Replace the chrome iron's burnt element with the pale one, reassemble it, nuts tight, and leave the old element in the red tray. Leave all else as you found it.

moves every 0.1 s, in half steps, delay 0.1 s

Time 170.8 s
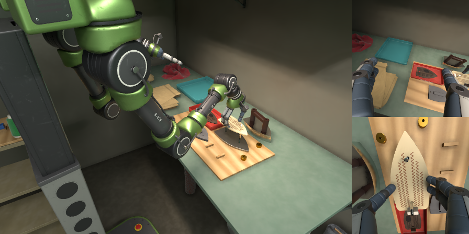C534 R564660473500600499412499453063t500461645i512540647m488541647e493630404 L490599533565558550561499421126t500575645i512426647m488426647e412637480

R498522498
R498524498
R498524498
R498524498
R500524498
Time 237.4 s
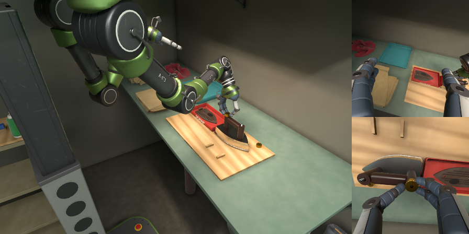C534 R559653483500600500432500574020t500481644i512519647m488518647e499598425 L490580533565558550561499421126t500575645i512426647m488426647e412619479

R501498496500364500500t500498500
R500498498500360498500t500501500i500501500m500502500
R500498498500358498500t500502501i500496500m500496500
R500498500500358498500t500503501i500495500
R500496500502366498500t500503501
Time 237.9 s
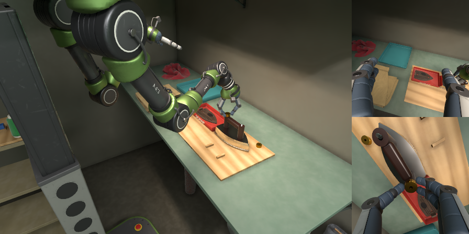C534 R559654484499600499401499483021t500480645i512518647m488518647e492608412 L490580533565558550561499421126t500575645i512426647m488426647e412618480

R502496500503406496500t500501500i500499500m500498499
R502496498503458496500t500506498i500496498m500495498
R501498496502528498500t500510495i500491496m500491496
R501498496500584500500t500511495i500489496m500489496
R501498496500622500500t500511496m500488496
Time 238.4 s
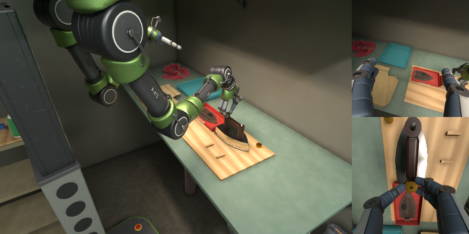C534 R559654484500600500415500448017t500483645i512516646m488516647e491611407 L490580533565558550561499421126t500575645i512426647m488426647e412618480

R501496496500636500500t500507498i500493498m500491497
R501496496500640498500i500494498
R501496496500642498500
R501496496500642498500t500508497i500493498
R501496496498634498500t500507498i500494498m500493498
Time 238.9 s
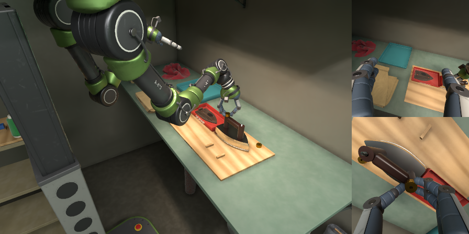C534 R559654484499600501409499542017t500482645i512516646m488516647e494605417 L490580533565558550561499421126t500575645i512426647m488426647e412618480

R501496496498596498500t500502499i500498499m500498499
R501496496498546500500t500499500i500501500m500501500
R503496496500474500500t500498500i500502500m500502500
R502498498500414502500t500496500i500503500m500503500
R500498498500378500500
